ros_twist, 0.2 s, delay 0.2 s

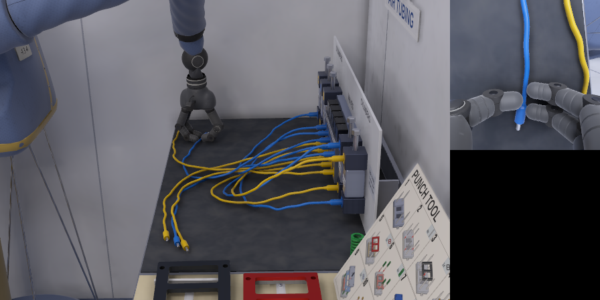R 596 155 3, 2 4 -100, -95 31 -1, 3, tips 0 -14 159, 15 11 160, -15 12 160. Base. Camera 774 -1792 821, -5 91 -40, 100 4 -3

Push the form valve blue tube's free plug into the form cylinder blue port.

twist: {linear: {x: -0.002, y: -0.001, z: 0.063}, angular: {x: 0.00, y: 0.00, z: 0.00}}
gripper: {position: 0.002}
thumb: {thumb_x: 0.000, thumb_y: 0.000, thumb_z: 0.000}
index: {index_x: 0.000, index_y: -0.012, index_z: 0.005}
middle: {middle_x: 0.000, middle_y: 0.000, middle_z: 0.000}
cmd_vel: {linear: {x: 0.000, y: 0.000}, angular: {z: 0.00}}
